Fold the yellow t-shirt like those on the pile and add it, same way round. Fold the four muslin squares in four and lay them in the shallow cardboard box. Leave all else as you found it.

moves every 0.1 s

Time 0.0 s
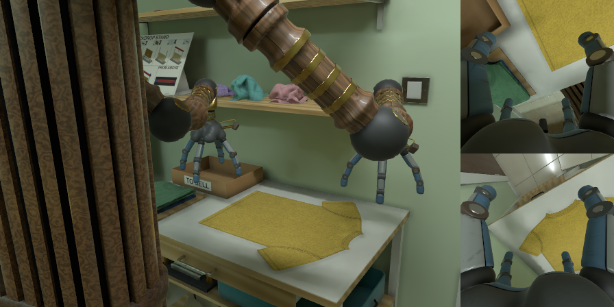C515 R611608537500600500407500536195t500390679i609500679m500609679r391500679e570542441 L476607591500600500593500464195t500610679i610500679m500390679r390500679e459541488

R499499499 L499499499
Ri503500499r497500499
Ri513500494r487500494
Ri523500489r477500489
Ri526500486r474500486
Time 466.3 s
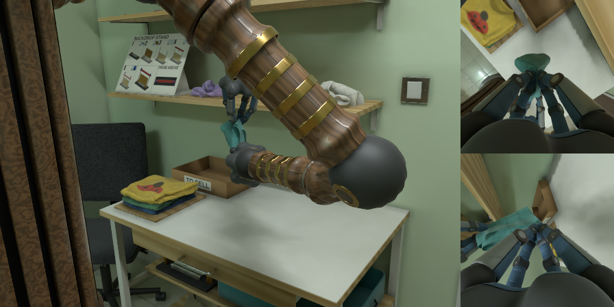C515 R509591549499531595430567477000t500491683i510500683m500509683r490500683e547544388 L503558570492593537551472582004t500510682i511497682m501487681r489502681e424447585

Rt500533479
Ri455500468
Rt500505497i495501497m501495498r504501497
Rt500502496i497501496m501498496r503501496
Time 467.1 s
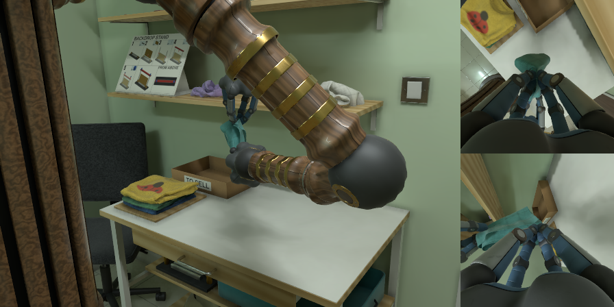C515 R509591549499531595430567477000t500492682i510501683m500510683r490501683e547544388 L503558570492593537551472582004t500510682i511497682m501487681r489502681e424447585

Rt500502498i497500496m500496497r503500497
Rt500500497m499498495r502500496
Ri497500496
Rt500524487i467500481m499466480r533500481
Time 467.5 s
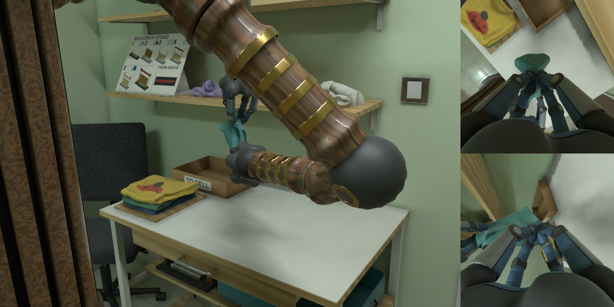C515 R509591549499531595430567477001t500490680i512501682m500512681r488501681e547544388 L503558570492593537551472582004t500510682i511497682m501487681r489502681e424447585

Rt500532482i455500471m500454471r544500471
hold
Rt500500497i497500496m500497496r503500496
Rm501498496
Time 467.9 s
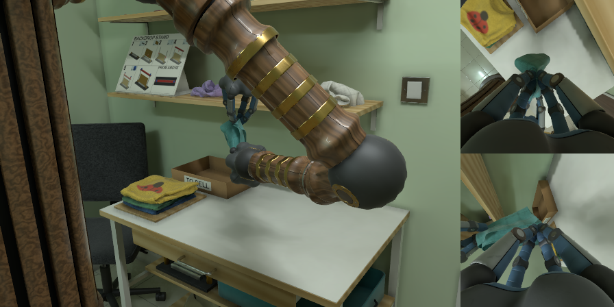C515 R509591549499531595430567477000t500491681i512501683m500511683r488501682e547544388 L503558570492593537551472582004t500510682i511497682m501487681r489502681e424447585

Rt500510493i484500489m500485489r516500490
Rt500520491i471500485m500471485r529500486
Rt500529485i459500475m500459475r541500475
Rt500530482i456499471m500455471r544499470
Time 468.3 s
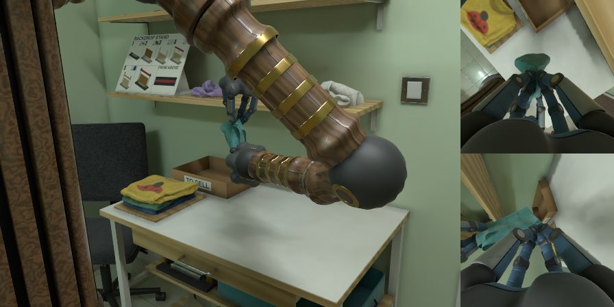C515 R509591549499531595430567477000t500493681i511501683m500510683r490501683e547544388 L503558570492593537551472582004t500510682i511497682m501487681r489502681e424447585

Rt500500498i496500496m500497496r503499496
Ri497500496m501498496r503500496
Rt500500497
Rt500503497i494501496m501495496r506501496
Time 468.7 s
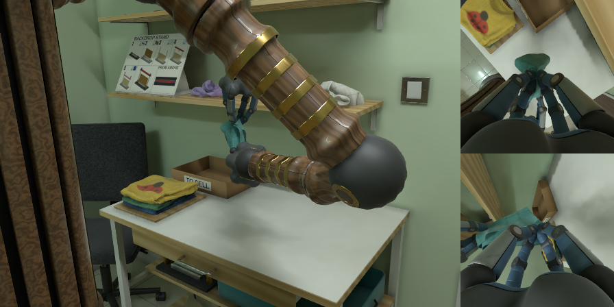C515 R509591549499531595430567477001t500491680i513501682m500512682r488501682e547544388 L503558570492593537551472582004t500510682i511497682m501487681r489502681e424447585

Rt500504497i491500495m500492495r508500495
R498499498
R499498494t500500498i496500496m500497496r504500496 L498499500500498500500
R499497488500501500500t500497499i500500497m500501497r500500497 L498499500500496500500
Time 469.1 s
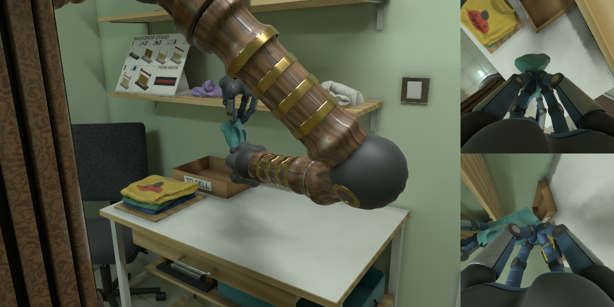C515 R509591547499531595430567477002t500490678i513501681m500512680r487501680e547543387 L503558570491593536549472583004t500510682i511497682m501487681r489502681e424448585

R499496483500502500500t500490499i508500498m500508498r493500498 L498499500500495500500
R499495481500502500500t500494500i504500499m500504499r497500499 L498499500500494500500
R498495482500502500500t500492501i507500500m500508500r493500500 L498499500500494500500
R498496485i505500500r494500500 L497500500500494500500
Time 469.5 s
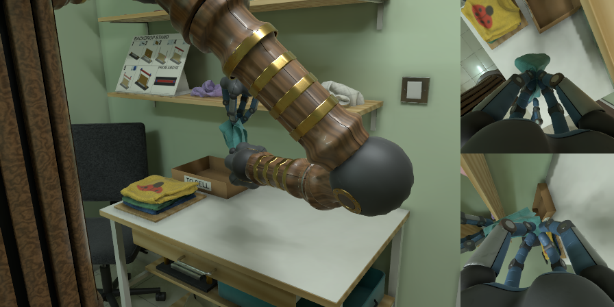C515 R509589539502531595429567480017t500481678i519501679m500518678r482501679e545542379 L503558570488593535541472587004t500510682i511497682m501487681r488502681e425449584

R497498489500501500500t500494500i506500500m500506500r494500500 L497500500500494500500
R497499492500502500500t500496500m500504500r495499500 L497499501500493499500
R496499495500503500500t500497500i503499500 L498499501500490499500
R496499497500504500500t500497501i503499500m500503501r497499501 L498499501500488500500
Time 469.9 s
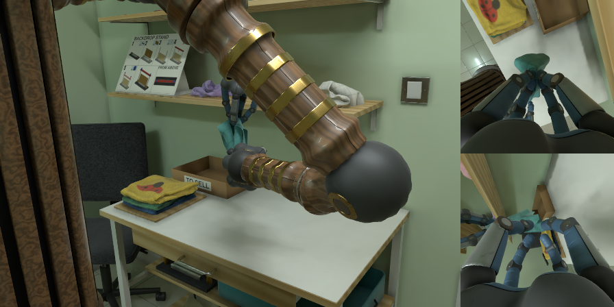C515 R509589536506531595428567482027t500476679i524500679m500523678r476500679e543542375 L502558571484593533529472592004t500510682i511497682m501487681r488502681e425450584

R496499498500504500500t500498500r498500500 L497499500500488500500e506502497
R496500498500503500500t500498500i502500500m500503500r498500500 L497499500500488500500
R496500498500503500500m500502500 L497499500500488500500
R496500499500504500500t500498500i502500500m500502500r498500500 L497499501500487500500
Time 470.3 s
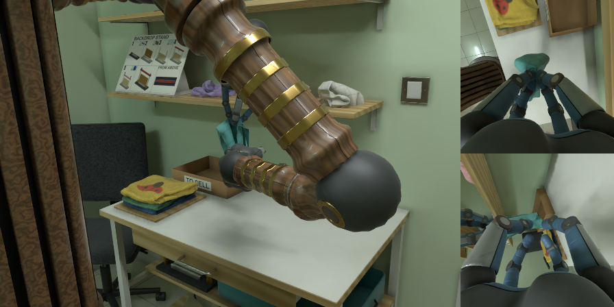C515 R508589535511531594427567486032t500474679i526500679m500526679r474500679e539545374 L501558571477593530511472595004t500510682i511497682m501487681r488502681e427451584

R495501500500504499500 L497499501500487500500
R495502500500503499500t500498500i502500500m500502500r498500500 L497500501500488500500
R495502500500503500500 L497499501500490500500
R496501501501503500500t500499500i502500500m500502500r498500500e488509502 L497499500500492500500e503501498
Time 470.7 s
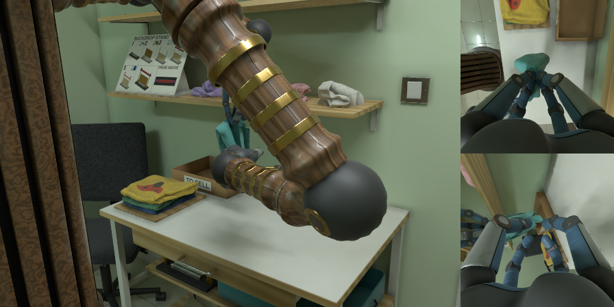C515 R506590535516531594427567490036t500472679i528500679m500528679r472500679e535549375 L501558571473593525495472596004t500510682i511497682m501487681r488502681e428453584

R496501501500502500500e490508502 L497499500500494500500
R497501500500501500500i501500500e496504503 L498499500500496500500
Re500502503 L499499500500498500500
hold
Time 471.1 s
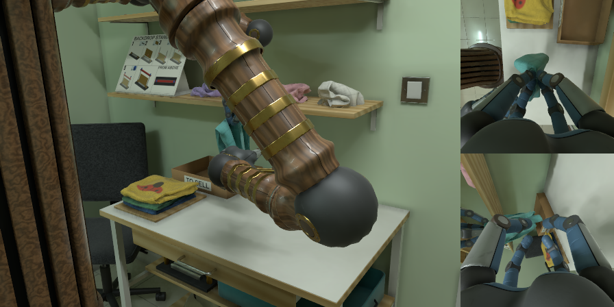C515 R506590536517531594426567491037t500472679i529500679m500529679r471500679e532551375 L500558571471593524490472596004t500510682i511497682m501487681r488502681e428453583

hold
hold
hold
hold
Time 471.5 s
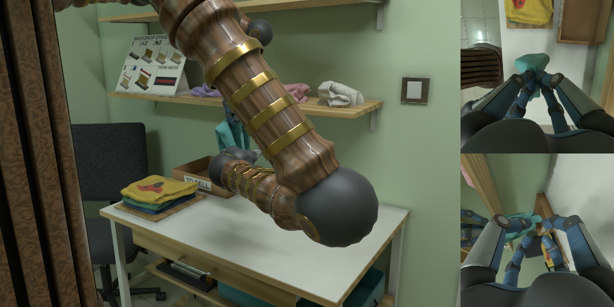C515 R506590536517531594426567491037t500472679i529500679m500529679r471500679e532551375 L500558571471593524490472596004t500510682i511497682m501487681r488502681e428453583

hold
hold
R498501505
R498502510
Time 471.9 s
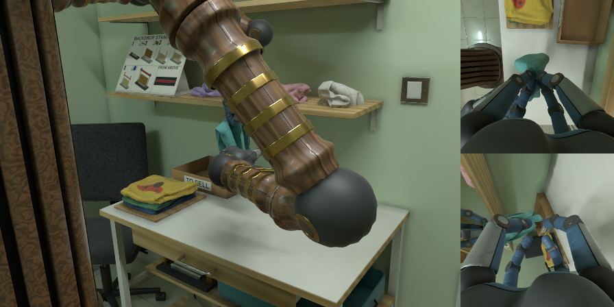C515 R506591537517531594426567491037t500472679i529500679m500529679r471500679e532551375 L500558571471593524490472595004t500510682i511497682m501487681r488502681e428453583

R499503514
R500504517
R499504519
R501504519
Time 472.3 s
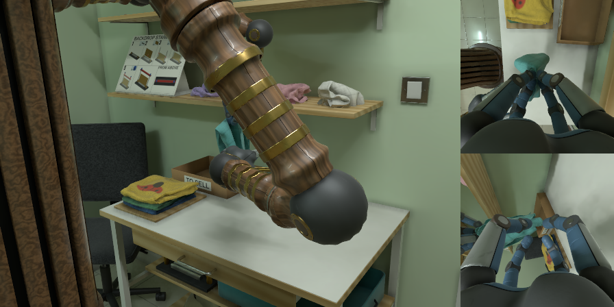C515 R506593545517531594427567491037t500472679i529500679m500529679r471500679e532554382 L500558571471593524490472596004t500510682i511497682m501487681r488502681e428453583

R501505519e495508518
R501505518e495508517
R502504516e497507516
R501504513e498505515
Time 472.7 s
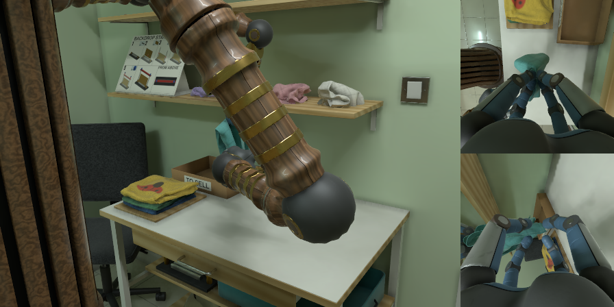C515 R507595553517531594427567491037t500472679i529500679m500529679r471500679e530558389 L500558571471593524490472596004t500510682i511497682m501487681r488502681e428453583

R501503510e498503511
R500502507e499503509
Re500502505
R499499500
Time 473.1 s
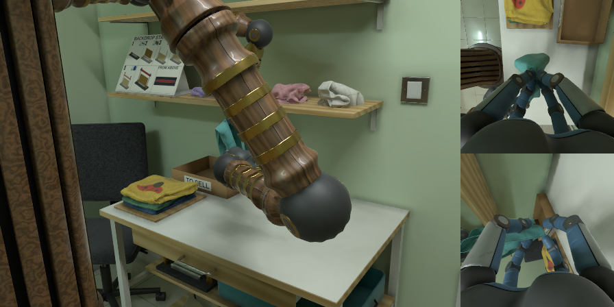C515 R508596556517531594426567491037t500472679i529500679m500529679r471500679e529559392 L500558571471593524490472596004t500510682i511497682m501487681r488502681e428453583

hold
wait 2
R500499500t500502500i497500500m500497500r502500500
Rt500503499i495500498m500495498r505500498
Rt500502500i498500500m500498500r502500500
